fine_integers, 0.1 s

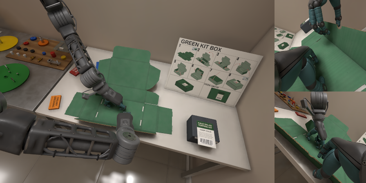R 528 -80 858, -5 17 -98, -28 94 18, 42, tips 15 14 124, 21 68 125, 4 74 125, -12 79 122. L 449 29 800, 0 0 -100, -100 0 0, 31, tips 15 -16 107, 16 -79 107, 6 -44 74, -10 -40 66. Base. Camera 617 -319 1455, -10 60 -79, 97 24 7
52792,-8042,85841,4417,-30699,-2765,4168,1534,1445,12431,2107,6841,12525,436,7384,12499,-1204,7917,12188,44930,2930,79952,22213,-22159,24,3063,1485,-1559,10718,1590,-7856,10745,616,-4388,7437,-1011,-4023,6569,0,0,0

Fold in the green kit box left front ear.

52657,-8047,85790,4414,-30690,-2766,3339,1534,1945,12431,2107,6341,12525,436,6984,12499,-1204,7417,12188,44346,3215,78963,22313,-22140,5,3348,1590,-1236,10818,1590,-7813,10830,612,-4318,7487,-934,-4025,6579,16,0,0
